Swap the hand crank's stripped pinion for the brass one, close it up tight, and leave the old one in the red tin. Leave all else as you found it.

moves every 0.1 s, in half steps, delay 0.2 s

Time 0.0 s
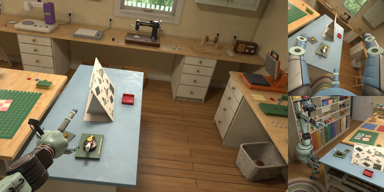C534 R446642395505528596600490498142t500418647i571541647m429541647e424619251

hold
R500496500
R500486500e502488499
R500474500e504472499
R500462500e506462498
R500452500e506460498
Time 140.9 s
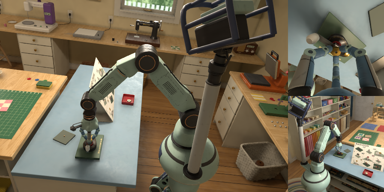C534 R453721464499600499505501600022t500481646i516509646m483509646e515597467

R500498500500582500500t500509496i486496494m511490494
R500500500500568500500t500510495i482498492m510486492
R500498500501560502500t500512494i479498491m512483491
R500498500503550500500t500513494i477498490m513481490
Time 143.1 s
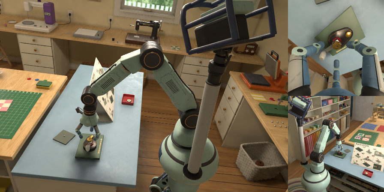C534 R453708463495600495589507545085t500448647i544524647m458526646e524589468

R502466470468450536500
R502468470470454539500
R502470470471456544500
R502470470472456548500
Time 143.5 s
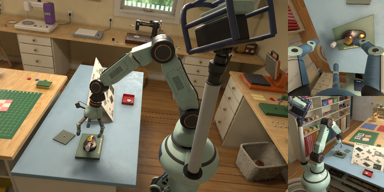C534 R453699456478592469564538567099t500442646i551529647m450529646e533584472

R502470470474458551500
R500468472477462554500
R501474476482472548500
R501480482487480538500
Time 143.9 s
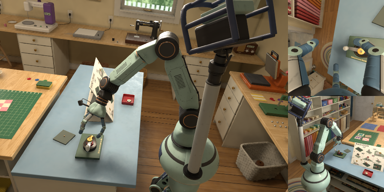C534 R453692448462574444522566572100t500442646i551529647m450529646e536582475

R500488487492486525500
R499494493496492514500
R500498497498496507500
hold
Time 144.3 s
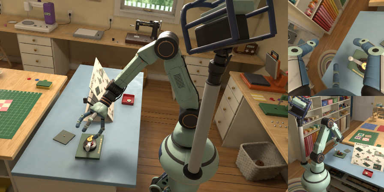C534 R453687445454558433495574568100t500442646i551529647m450529646e535583476

hold
hold
hold
hold
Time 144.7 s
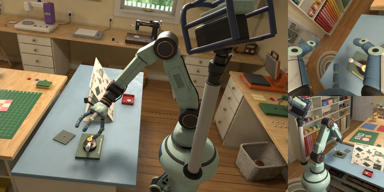C534 R453687444454557432493574567100t500442646i551529647m450529646e535583476

hold
hold
hold
hold
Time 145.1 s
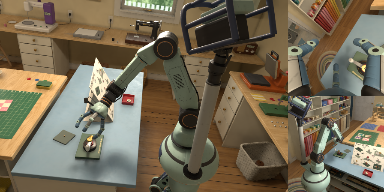C534 R453687444454557432493574567100t500442646i551529647m450529646e535583476

hold
hold
hold
hold
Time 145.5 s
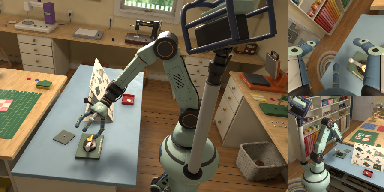C534 R453687444454557432493574567100t500442646i551529647m450529646e535583476

done
